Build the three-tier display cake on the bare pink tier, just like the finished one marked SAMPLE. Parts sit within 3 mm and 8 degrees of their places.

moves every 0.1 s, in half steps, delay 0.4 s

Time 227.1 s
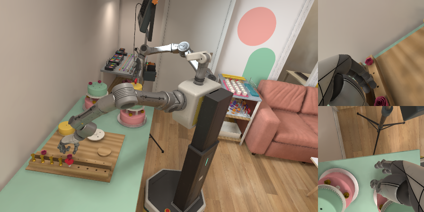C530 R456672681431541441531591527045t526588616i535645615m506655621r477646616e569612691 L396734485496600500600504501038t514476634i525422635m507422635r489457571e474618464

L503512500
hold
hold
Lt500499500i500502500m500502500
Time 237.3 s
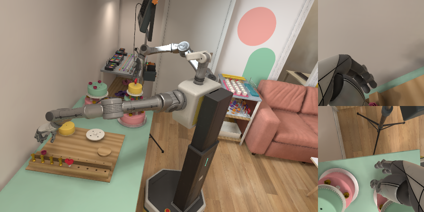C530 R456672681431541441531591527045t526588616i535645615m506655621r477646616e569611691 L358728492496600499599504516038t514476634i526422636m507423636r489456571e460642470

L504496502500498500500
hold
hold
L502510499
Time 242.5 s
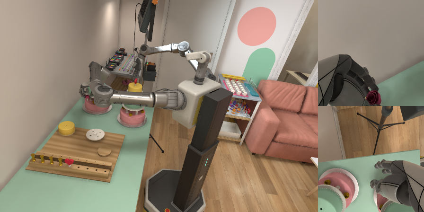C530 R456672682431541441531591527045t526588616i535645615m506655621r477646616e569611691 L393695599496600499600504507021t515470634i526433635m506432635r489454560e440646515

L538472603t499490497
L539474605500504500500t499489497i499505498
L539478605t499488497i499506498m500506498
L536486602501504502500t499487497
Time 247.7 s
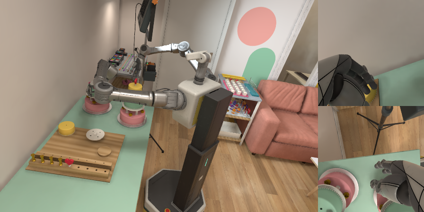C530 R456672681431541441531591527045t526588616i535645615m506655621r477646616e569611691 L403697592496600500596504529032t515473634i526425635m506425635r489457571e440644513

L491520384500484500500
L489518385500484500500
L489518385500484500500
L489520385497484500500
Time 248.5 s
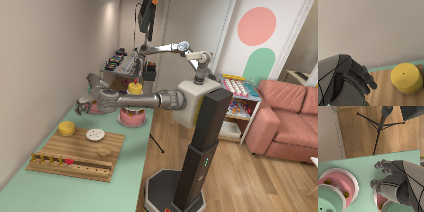C530 R456672681431541441531591527045t526588616i535645615m506655621r477646616e569611691 L397706545496600498586504550032t515473634i526425635m506425635r489457571e454635480

L491520384500484500500
L489518385498484501500
L489520385498484501500
L488520384500484500500
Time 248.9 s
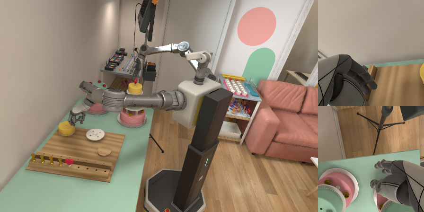C530 R456672681431541441531591527045t526588616i535645615m506655621r477646616e569612691 L395711521497600498580504560032t515473634i526425635m506425635r489457571e463627471

L489520385500484500500
L489520388498484501500
L490520392498484501500
L491524407500486500500
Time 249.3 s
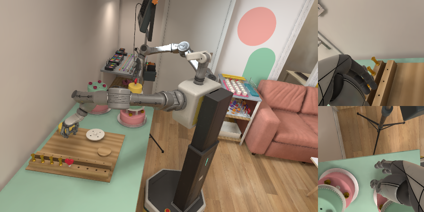C530 R456672681431541441531591527045t526588616i535645615m506655621r477646616e569612691 L392716497497600497573504568032t515473634i526425635m506425635r489457571e469621466

L496526434500492500500
L498522463498496501500
L501510486
hold
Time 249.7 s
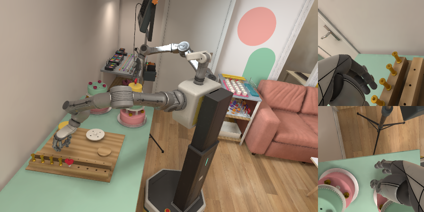C530 R456672681431541441531591527045t526588616i535645615m506655621r477646616e569612691 L389721475498600497565504576032t515473634i526425635m506425635r489457571e471620465

hold
hold
hold
L502514499
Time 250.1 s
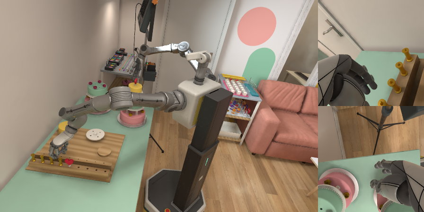C530 R456672681431541441531591527045t526588616i535645615m506655621r477646616e569612691 L389724470498600497564504577032t515473634i526425635m506425635r489457571e471621465

L502530499
L502540499
L503538500
L503536500
L503530500
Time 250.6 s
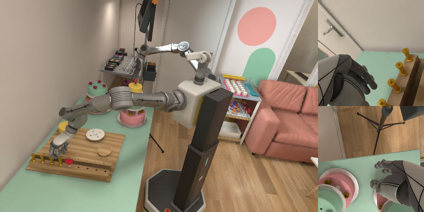C530 R456672681431541441531591527045t526588616i535645615m506655621r477646616e569612691 L389726470498600496564504577032t515473634i526425635m506425635r489457571e470623465

L503518500
hold
hold
Lt500499500i500501500m500501500
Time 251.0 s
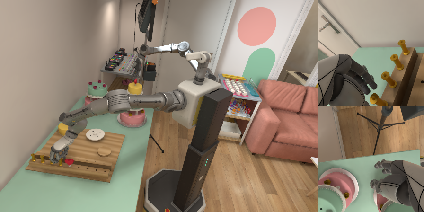C530 R456672681431541441531591527045t526588616i535645615m506655621r477646616e569612691 L388734470498600496564504577032t515473634i526425635m506425635r489457571e467628466

Lt501496500i500505500m500504500
Lm500504500
Lt501496500i500505500m500504500
Lt500497500i500505500m500504500
Lt500497500i500505500m500504500
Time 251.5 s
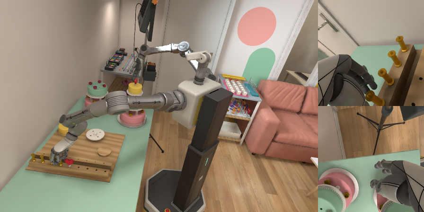C530 R456672681431541441531591527045t526588616i535645615m506655621r477646616e569612691 L388736470497600496564504577029t515472634i526427635m506427635r489457571e467628466

Lt500497500i500505500m500505500
Lt500497500i500505500m500505500
Lt500497500i500505500m500505500
Lt500497500i500505500m500505500
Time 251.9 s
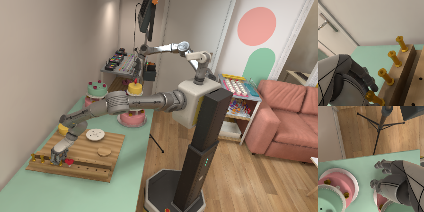C530 R456672681431541441531591527045t526588616i535645615m506655621r477646616e569612691 L388736470497600496564504577018t516467634i526434635m506432635r489457571e467628466

Lt501497500i500505500m500505500
Lt500499500i500506500m500505500
Li500502500m501500500
Lt500494499i499503499m500501499r500500499
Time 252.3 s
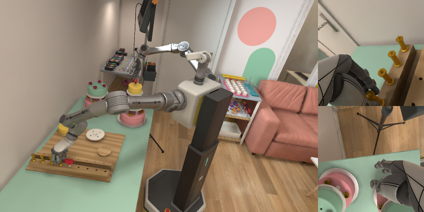C530 R456672681431541441531591527045t526588616i535645615m506655621r477646616e569612691 L388736470497600496564504577009t516464634i526439636m506438635r489457571e467628466

Lt501488497i498504498m500503498r500500497
Lt501486496i498506497m499506497
L503494500t501488496r500500497
L504476499t501487496i498508497m500507497r500500497
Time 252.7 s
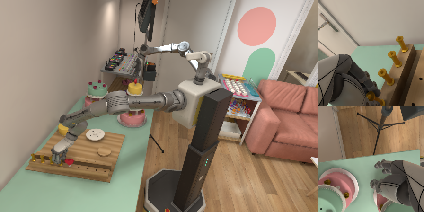C530 R456672681431541441531591527045t526588616i535645615m506655621r477646616e569612691 L388736470497600496564504577007t516464634i526442636m507440636r489457571e467628466

L503452500t501487496r500500497
L504432505t501487496r500500497
L503426513t501487496r500499497
L503428542500504500500t501487496r500499497
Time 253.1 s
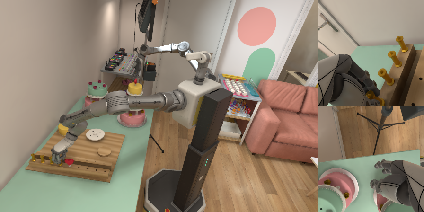C530 R456672681431541441531591527045t526588616i535645615m506655621r477646616e569612691 L388735470498600496564504577005t517462634i526442636m506441635r489457567e467627466

L502434576500506500500t501487496r500499497
L504448600500508500500t501487496
L504460610502510499500t501487496r500499498
L502466614502510499500t501487496
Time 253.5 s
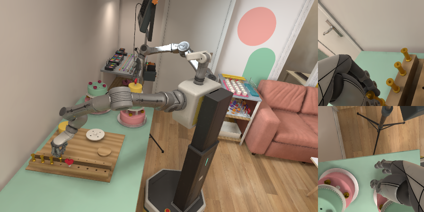C530 R456672681431541441531591527045t526588616i535645615m506655621r477646616e569612691 L388721474497600496564505576005t516462634i526442636m507441635r489456563e471620465

L502466614500510500500t501487496r500498499
L504468616500510500500t501487496
L505468614500510500500t501487496
L504468613500510500500t501487496
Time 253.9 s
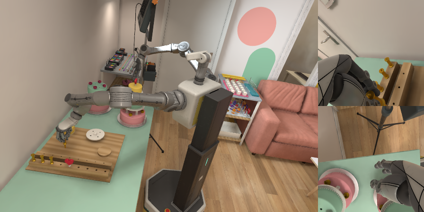C530 R456672682431541441531591527045t526588616i535645615m506655621r477646616e569612691 L388712495497600497569504572005t516462634i526442636m507441635r489455561e469622467

L504468616500510500500t501487496m499507497e452540546
L504468616500510500500t501487496
L504466616501510502500t501487496
L504468613501510502500t501487496
